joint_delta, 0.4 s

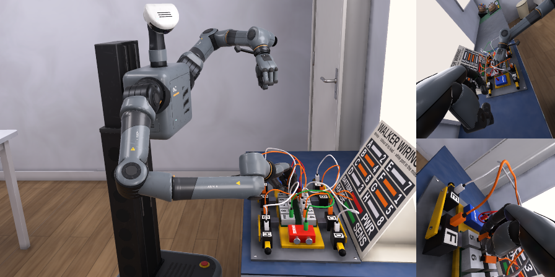R joints 7 53 -20 99 -78 42 97, 530 -164 63, 42 23 -88, 23 91 35, 0, tips 14 43 121, 25 62 126, 6 54 124, -13 51 121. L joints 136 103 -123 122 -51 55 154, 420 150 341, 0 0 -100, -52 85 0, 7, tips 17 -30 108, 25 -63 109, 6 -44 75, -13 -40 67. Torso joints 557. Base. Camera 609 -1358 623, -26 92 -30, 97 26 -5

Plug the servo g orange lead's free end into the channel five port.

R499492496485502504478500t507525488i498478491m500492496r500500500 L499495500497502499499500t500500500i500500500m500500499r500499500 B500500500
